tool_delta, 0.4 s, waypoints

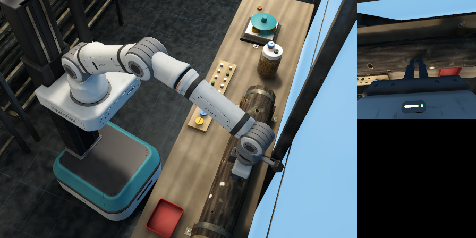R 186 1014 484, -10 99 4, -38 0 -93, 11. Base. Camera 1161, 0 83 56, 100 0 0

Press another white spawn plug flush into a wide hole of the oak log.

R500500492500500500515 B500500500
